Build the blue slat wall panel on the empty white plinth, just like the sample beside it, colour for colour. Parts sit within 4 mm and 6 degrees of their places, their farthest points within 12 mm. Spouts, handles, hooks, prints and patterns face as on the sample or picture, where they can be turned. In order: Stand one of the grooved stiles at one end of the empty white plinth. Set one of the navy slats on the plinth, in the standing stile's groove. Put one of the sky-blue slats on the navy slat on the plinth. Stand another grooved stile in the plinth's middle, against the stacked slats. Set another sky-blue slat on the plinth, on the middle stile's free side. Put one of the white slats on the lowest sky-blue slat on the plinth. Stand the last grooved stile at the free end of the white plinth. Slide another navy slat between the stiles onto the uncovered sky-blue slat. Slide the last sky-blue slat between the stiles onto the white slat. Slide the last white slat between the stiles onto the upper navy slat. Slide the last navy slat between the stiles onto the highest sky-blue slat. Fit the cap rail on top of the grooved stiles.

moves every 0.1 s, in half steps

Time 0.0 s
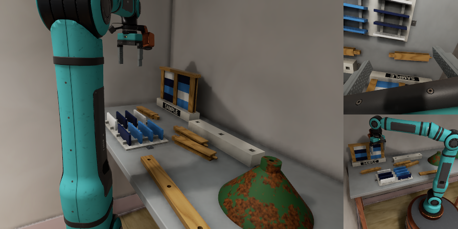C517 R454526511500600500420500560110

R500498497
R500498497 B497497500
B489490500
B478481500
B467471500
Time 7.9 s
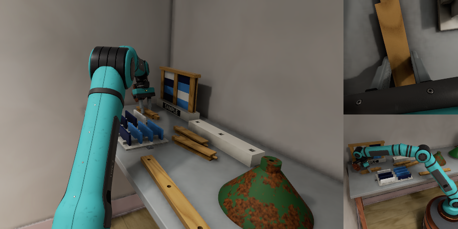C517 R470592543518595475419500442034

R503456494504502499500
R513434487514510497500
R524424476525518494500
R534426469535526493500
R540432463540528491500
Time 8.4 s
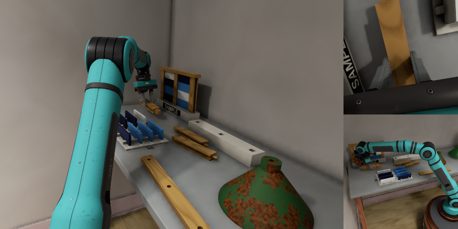C517 R474580540519597486414510451034

R542442463540530491500
R547446462540530491500
R548450460540530491500
R549450459542530491500
R548450458542530491500
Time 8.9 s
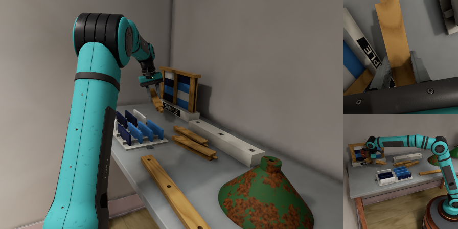C517 R483570533524597509407525475034

R551450458541530490500
R551452458540530491500
R552454456540530491500
R552454453540530491500
R552454453541530490500
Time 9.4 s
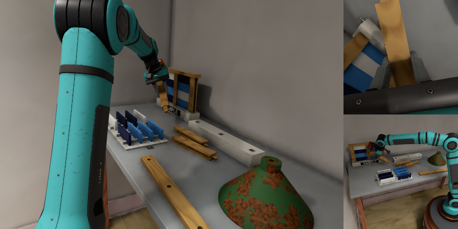C517 R493561524534590529406534504034

R554454452541530490500
R555456453541530490500
R554456452540530491500
R555456450540530491500
R555456450540530491500
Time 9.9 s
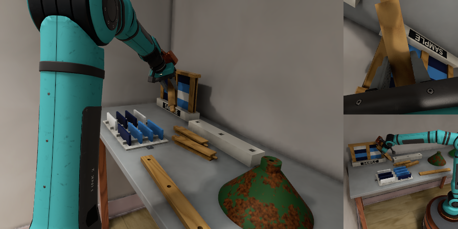C517 R504553515547577544412534533034

R557456449541530490500
R557458449541530490500
R558460448541530490500
R558462448540530491500
R559462446541530493500
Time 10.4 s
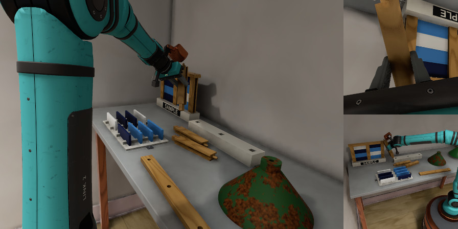C517 R516545505561560552424526559034

R559464446541530493500
R561468445541532490500
R562474443541532490500
R561484445541532490500
R557504449540530491500
